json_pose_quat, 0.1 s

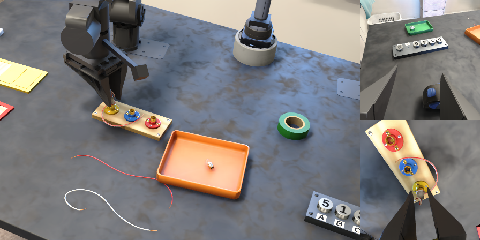R 314 -239 44, 0 0 -100, 92 -40 0, 25. L 297 334 105, 83 -37 -42, -48 -86 -19, 75. Camera 1079 53 705, -74 -15 -66, -25 97 6
{"right": {"position": [0.314, -0.239, 0.044], "rotation": [0.002, -0.838, -0.546, -0.001], "gripper": 0.025}, "left": {"position": [0.297, 0.334, 0.105], "rotation": [0.057, 0.801, -0.262, 0.536], "gripper": 0.075}}

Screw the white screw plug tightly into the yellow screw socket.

{"right": {"position": [0.312, -0.239, 0.044], "rotation": [0.001, -0.778, -0.629, 0.000]}, "left": {"rotation": [0.057, 0.801, -0.261, 0.536]}}
